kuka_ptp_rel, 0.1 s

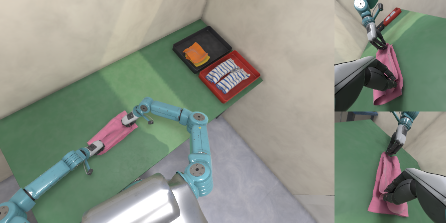R joints 58 41 -70 84 91 -53 -50, 490 -158 836, 1 0 -100, 20 98 0, 0, tips 14 37 125, 21 50 126, 4 50 126. L joints 69 37 -96 103 55 -36 13, 433 53 835, 2 -3 -100, -45 89 -3, 0, tips 15 -43 125, 21 -56 125, 4 -45 124. Torso joints 333. Base. Camera 124 -39 1939, 28 -30 -91, -51 -85 13

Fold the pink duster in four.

R: GRIP(0.1)
